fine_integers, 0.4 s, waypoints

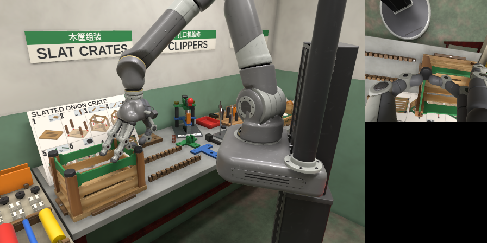R 457 75 180, 0 0 -100, 43 90 0, 11, tips 0 -19 157, 30 114 166, 0 16 159, -30 117 164. Base. Camera 54 801 570, 29 -89 -34, -95 -31 0
45740,7452,18009,6928,30624,-50,1115,0,-1866,15672,3034,11361,16631,0,1580,15907,-3034,11683,16353,0,0,0

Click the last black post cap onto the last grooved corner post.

44118,1612,22219,6310,30839,46,3926,0,-3227,15751,3034,12596,15566,0,3040,15958,-3034,12444,15639,-9,-1,2
